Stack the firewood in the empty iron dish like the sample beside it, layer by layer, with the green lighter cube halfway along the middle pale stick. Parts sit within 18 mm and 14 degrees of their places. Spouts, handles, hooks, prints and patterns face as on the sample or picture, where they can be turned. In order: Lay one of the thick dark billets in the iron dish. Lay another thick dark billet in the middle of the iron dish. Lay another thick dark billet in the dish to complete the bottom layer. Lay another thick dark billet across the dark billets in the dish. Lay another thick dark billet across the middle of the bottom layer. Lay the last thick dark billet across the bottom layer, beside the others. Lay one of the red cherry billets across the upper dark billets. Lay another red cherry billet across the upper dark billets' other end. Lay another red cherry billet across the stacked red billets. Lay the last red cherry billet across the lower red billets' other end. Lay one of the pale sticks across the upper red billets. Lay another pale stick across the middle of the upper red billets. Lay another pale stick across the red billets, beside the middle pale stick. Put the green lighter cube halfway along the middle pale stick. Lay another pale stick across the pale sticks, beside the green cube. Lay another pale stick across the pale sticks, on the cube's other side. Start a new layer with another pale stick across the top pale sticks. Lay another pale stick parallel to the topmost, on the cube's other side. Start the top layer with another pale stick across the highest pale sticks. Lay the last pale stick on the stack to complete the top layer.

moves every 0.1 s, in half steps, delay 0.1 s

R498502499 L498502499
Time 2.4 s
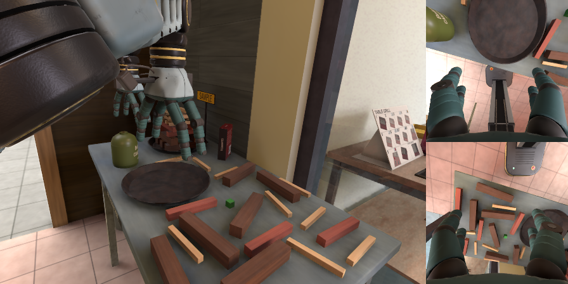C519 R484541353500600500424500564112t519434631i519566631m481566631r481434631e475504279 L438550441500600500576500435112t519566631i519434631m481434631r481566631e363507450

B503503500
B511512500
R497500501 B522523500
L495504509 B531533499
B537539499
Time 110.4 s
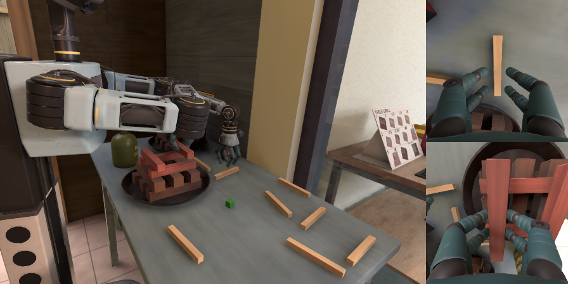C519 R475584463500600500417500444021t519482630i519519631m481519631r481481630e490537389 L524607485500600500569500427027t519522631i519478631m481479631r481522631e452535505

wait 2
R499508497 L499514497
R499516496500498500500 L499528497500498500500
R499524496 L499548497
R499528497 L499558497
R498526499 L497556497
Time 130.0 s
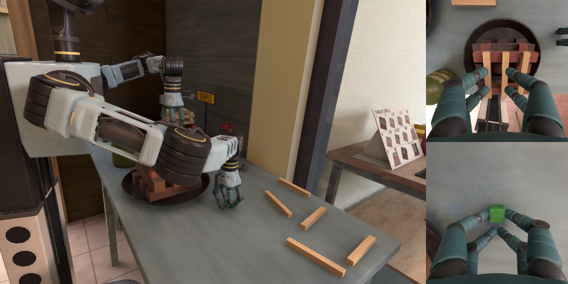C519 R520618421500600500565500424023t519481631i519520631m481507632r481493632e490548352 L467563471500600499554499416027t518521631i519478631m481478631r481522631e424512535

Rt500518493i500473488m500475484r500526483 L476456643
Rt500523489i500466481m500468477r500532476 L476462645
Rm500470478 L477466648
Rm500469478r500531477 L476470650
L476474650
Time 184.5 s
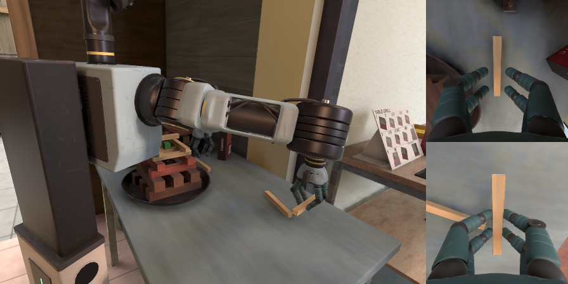C519 R580605412501600500567500426011t519487630i519515631m481514631r481487630e549530344 L495607506500600500584500554027t518521631i519478631m481478631r481522631e421534496

R374436534499504502500
R372440535499506502500
R370442535499506502500
R369446537499506502500
R367448536
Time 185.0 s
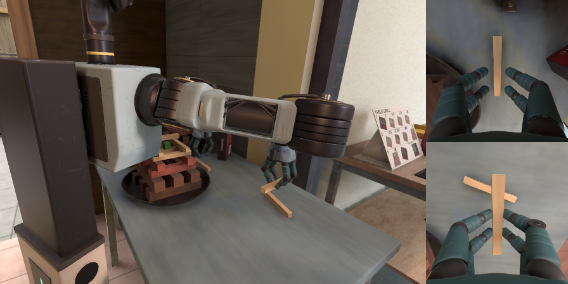C519 R555592420501600500564500423011t519488630i519515631m481514631r481487630e549529344 L494607506500600500584500554027t518521631i519478631m481478631r481522631e421534496

R367450538499504502500e521504553 Le499500502
R365450537499504502500
R365452537499506502500
R365454535499506502500
R365456535499506502500
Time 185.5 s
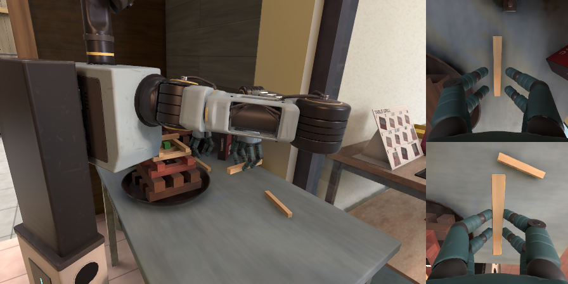C519 R529581428501600500562500421011t519488630i519515631m481514631r481487630e554530358 L494607506500600500584500554027t518521631i519478631m481478631r481522631e421534496

R365458537
R365458537499504502500e504492642
R362462539499506502500e490488654
R360464538e476482656 Le500502500
R360466538499506502500
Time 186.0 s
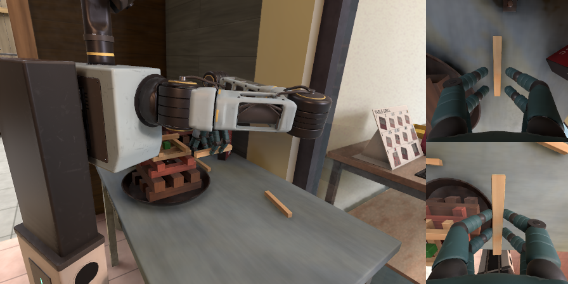C519 R502572436501600500559499419011t519488630i519515631m481514631r481487630e554528386 L494607506500600500584500554027t518521631i519478631m481478631r481522631e421534496

R361470536
R365480535499506502500
R377490533
R405504523
R437512514501502503500
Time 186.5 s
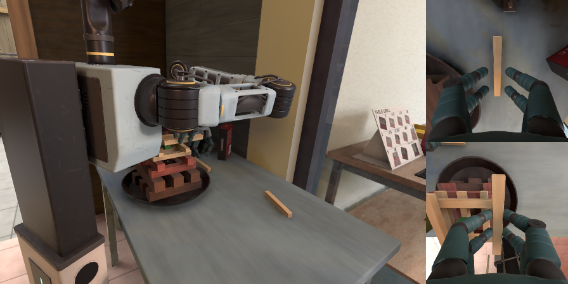C519 R476568444501600499556499417011t519488630i519515631m481514631r481487630e542525414 L494607506500600500584500554027t518521631i519478631m481478631r481522631e421534496

R467512506
R485508502
Rt500521490m500466478
hold
hold
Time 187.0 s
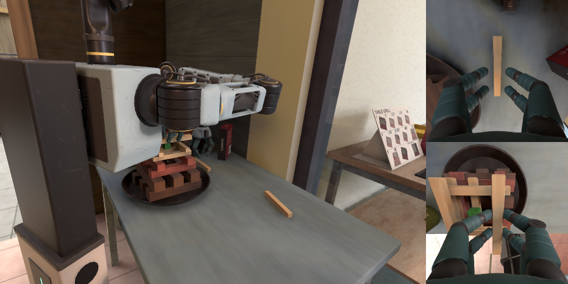C519 R470569445500600500555500417011t519487630i519515631m481514631r481486630e540525417 L494607506500600500584500554027t518521631i519478631m481478631r481522631e421534496

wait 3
R501502498
hold
hold
R499502497
hold
hold
R498510499500498500500 L501514498500498500500
R496518499500496500500 L501528498
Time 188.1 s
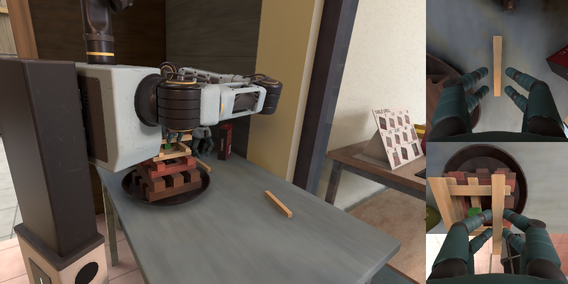C519 R470569445500600500555500417011t519487630i519515631m481514631r481486630e540526417 L494607506500600500584500554027t518521631i519478631m481478631r481522631e421534496

R496526499 L501548496
R496530499 L501558498
R499526497 L501556498
R499522497 L499544497
L499526497
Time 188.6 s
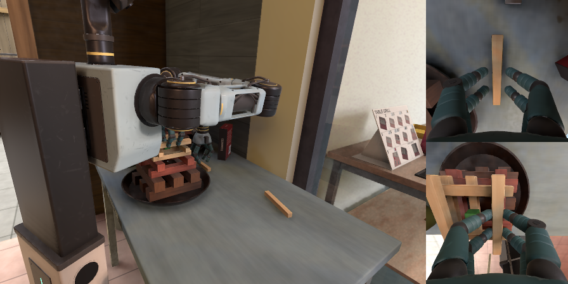C519 R470574445500600500557500418011t519487630i519515631m481514631r481486630e540528417 L495616506500600499584500554027t518521631i519478631m481478631r481522631e423540494

hold
hold
hold
hold
R498504499t500511496i500481491m500481491r500518492 L498502499t500494500i500505500m500504500r500496500
Rt500501500i500501500m500501500r500501500
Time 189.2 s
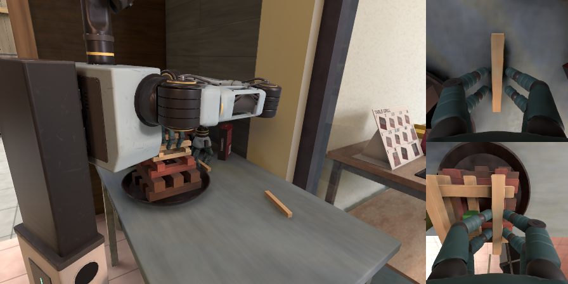C519 R470575445500600500557500418012t519487630i519515631m481514631r481486630e540528417 L495619506500600500584500554025t518520631i519479631m481479631r481521631e423540494

Rt500498500i500502500m500502500r500498500 Lt500494500i500505500m500504501r500496501
Rt500496500i500504500m500504500r500496500 Lt500494500i500505500m500504501r500496501
R501504498t500493500i500505500m500506500r500494500 Lt500494500i500505500m500505500r500495500
R501502498t500493500i500506500m500506500r500493500 Lt500499500i500501500m500506500r500494500
R499486497t500496500i500503500m500504500r500496500 L499502497t500500499i500500499m500501499r500494499
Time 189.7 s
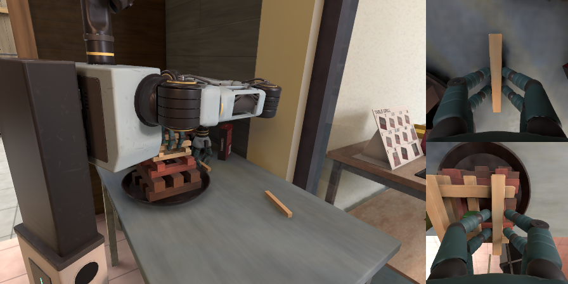C519 R470575445500600500557500418025t519480631i519521631m481521631r481480631e540529417 L495619506500600500584500554015t518514632i519483632m481484632r481515632e423540494

R501470498 L499500497t500492497i500510497m500509497r500492497
R509450497500496500500 L499488497t500483493i500524490m500522490r500480490
R525438493500490500500 L499468497t500476488i500535481m500534481r500469482
R554446488500478500500 L499436497t500475486i500537477m500536477r500467479
R583462482500466500500 L496406492i500536478m500535478
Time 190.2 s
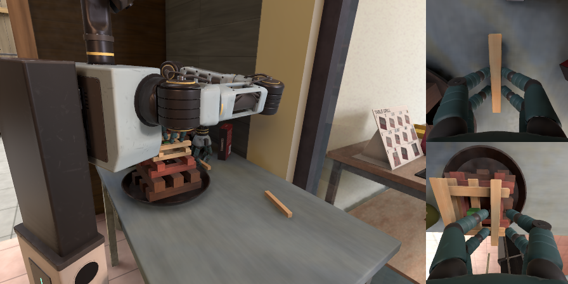C519 R474566445500600500561500420028t519478631i519522631m481522631r481478631e542525414 L495614506500600500584500554011t518512631i519484631m481485631r481513631e422538495

R609486480501458498500 L492382487500498500500t500476487
R622508477499452497500 L484370478
R629524475499450497500 L477366468
R632536474499448497500 L468368456
R634544475501448498500 L459374443
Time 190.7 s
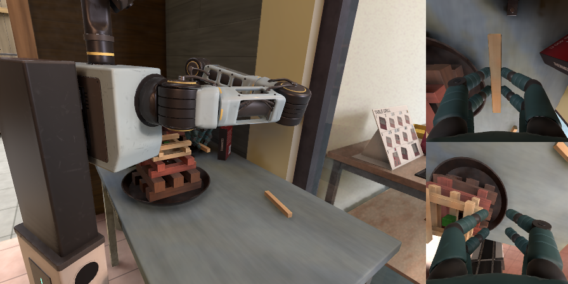C519 R498567441499600500583501444028t519478631i519522631m481522631r481478631e553528391 L492589501501600500583499555011t518511631i519484631m481485631r481513631e415525499

R634552475501448498500 L450382432e455432511
R634558475501448498500 L441394421
R634562475499448497500 L436406411
R632566474501448498500 L428420402
R632568474501448498500 L423432396
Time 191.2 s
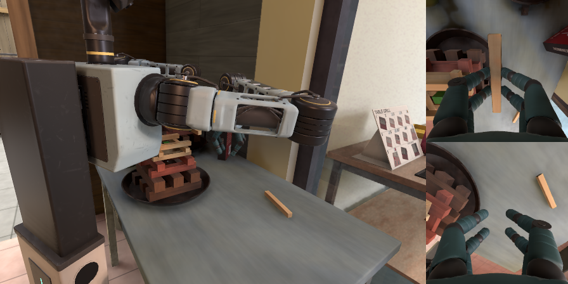C519 R525578436499600500597501477028t519478631i519522631m481522631r481478631e555532366 L480567486501600501583499555011t518511631i519484631m481485631r481513631e405513501

R632572474501448496500 L419446391
R629576475501450496500 L416460386
R627580475501450496500 L415476383
R625584476501452498500 L415490383
R616588478501454498500 L418508388
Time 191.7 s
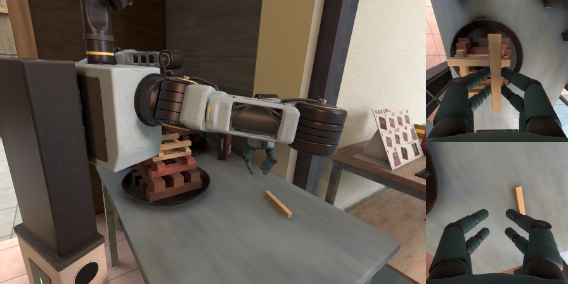C519 R551592431499600500599501512028t519479631i519522631m481522631r481478631e553532355 L464559463501600501583499555011t518511631i519484631m481485631r481513631e398507501

R603588480501460498500 L425524399e495486496
R576576484501470496500 L442534425
R547560490501480496500 L463536451
R523538495 L481526475
R509520499
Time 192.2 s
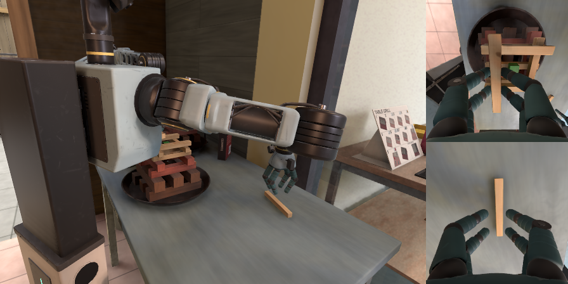C519 R566606428499600500595501532028t519478631i519522631m481522631r481478631e553535355 L454564449500600500583500555011t518511631i519484631m481485631r481513631e398506501

hold
L497504497
hold
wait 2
R498514499 L498510499500502500500
R498528499 L500518500500504500500
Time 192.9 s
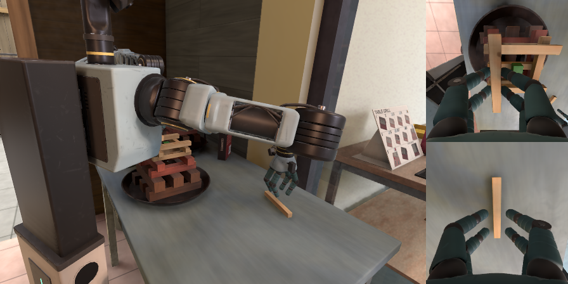C519 R566607428500600500595500532028t519478631i519522631m481522631r481478631e553535355 L453565449500600500583500555011t518511631i519484631m481485631r481513631e398507501

R498546499 L500526500
R498556499 L500528500500504500500
R498554499e502510513 L498526499
R499544497e503502511 L496520499
R499526497e502498507 L496512499
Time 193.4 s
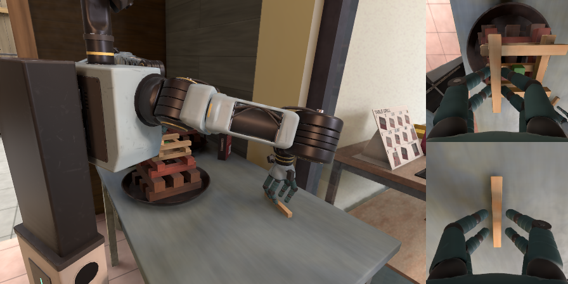C519 R566616428500600500595500532028t519478631i519522631m481522631r481478631e553537357 L453570449500600500585500553011t518511631i519484631m481485631r481513631e399509502

Re501500504
L498504499
Lt500477488i500537477m500535477
hold
hold
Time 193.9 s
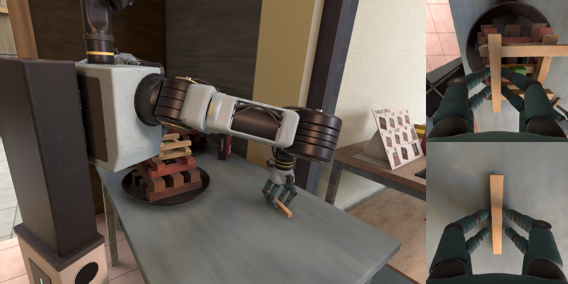C519 R566619428500600500595500532028t519478631i519522631m481522631r481478631e553537357 L453570449500600500585500553011t518512631i519484631m481485631r481513631e399509502

hold
R498502499t500504500i500495500m500495500r500504500 Lt500482492i500529485m500528485r500474486
L498504499t500494497i500510496m500510496r500491496
Rt500504500i500495500m500495500r500504500 Lt500501500i500499500m500499500r500501500
Rt500504500i500495500m500495500r500504500 Lt500503500i500497500m500497500r500503500
Rt500504500i500495500m500495500r500504500 Lt500505500i500495500m500495500r500505500
Rt500504500i500495500m500495500r500504500 Lt500509500i500493500m500492500r500508500
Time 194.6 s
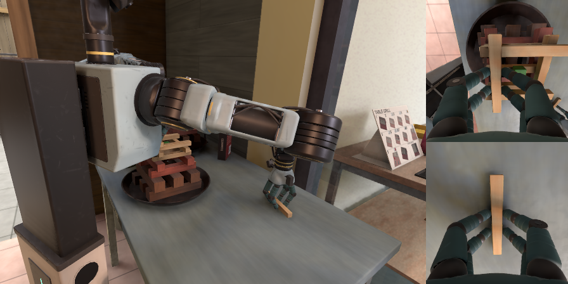C519 R566619428500600500595500532016t519484631i519516631m481516631r481483631e553537357 L453571449500600500585500553017t518514631i519481631m481482631r481515631e399509502

Rt499500500i500498499m500498499r500501500 L499490497i500495500m500495500r500506500
R498500499t500509496i500485493m500485493r500514494 L496474499t500504500i500499500m500498500
R498486499t500517491i500473485m500473485r500527486 L489454507
R496470501t500523488i500466479m500466479r500534479 L481442519
R484446512500498500500m500467480r500533480 L462438542
